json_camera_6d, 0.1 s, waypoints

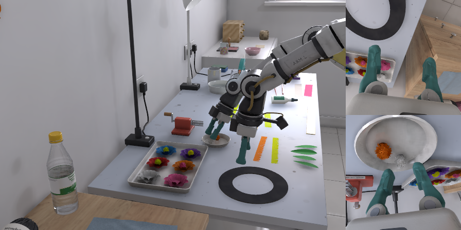R 145 69 1426, -45 87 18, 29 34 -89, 32. L 190 100 1018, -7 91 40, -31 36 -88, 72. Camera 1386, -3 -93 -37
{"right": {"position": [0.145, 0.069, 1.426], "rotation": [0.844, 0.350, 0.407, 0.291, 0.338, -0.895], "gripper": 0.032}, "left": {"position": [0.190, 0.100, 1.018], "rotation": [0.947, 0.187, -0.260, -0.312, 0.360, -0.879], "gripper": 0.072}}

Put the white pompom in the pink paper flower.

{"right": {"position": [0.144, 0.089, 1.434], "rotation": [0.843, 0.352, 0.408, 0.290, 0.341, -0.894], "gripper": 0.032}, "left": {"position": [0.190, 0.101, 1.018], "rotation": [0.947, 0.187, -0.260, -0.312, 0.359, -0.879], "gripper": 0.072}}
